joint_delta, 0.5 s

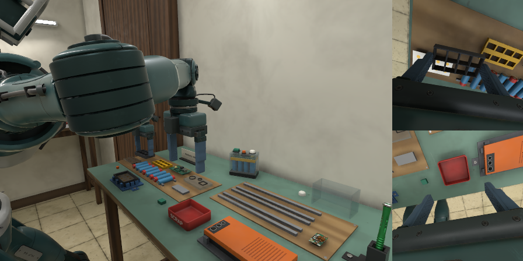R joints 111 79 -103 122 -82 94 -136, 357 -337 158, 0 0 -100, 0 -100 0, 99. L joints 97 34 -109 96 -86 74 -114, 479 146 52, 0 0 -100, 10 -99 0, 90. Torso joints 345. Base. Camera 47 -775 347, 61 77 -21, 78 -62 -3

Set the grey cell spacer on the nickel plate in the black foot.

L518415531634494514689495 B500500500
